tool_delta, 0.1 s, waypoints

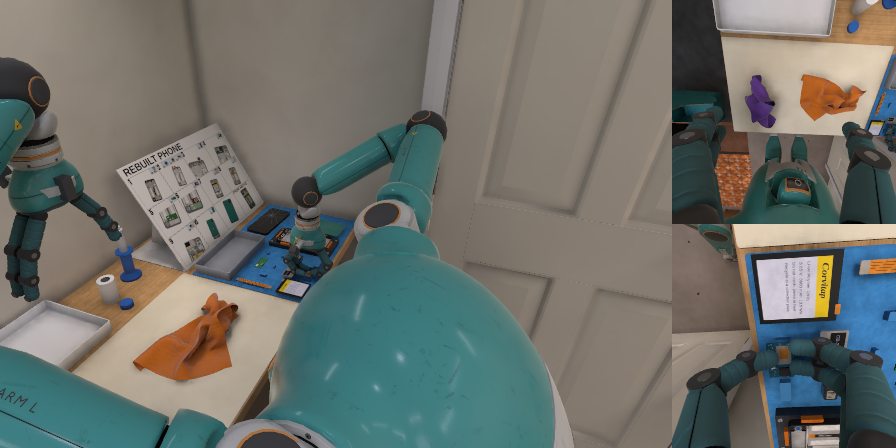R -58 651 855, 0 100 0, -94 0 34, 9, tips 0 -14 130, 12 13 131, -12 13 131. L -372 350 492, 0 100 0, 34 0 94, 126, tips 0 75 145, 12 -74 147, -12 -74 147. Base. Camera 664, 1 50 86, 100 -2 0

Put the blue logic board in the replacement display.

R488512493500500501491t500502499i500498499m500498499 L500500500500500500500 B500500500
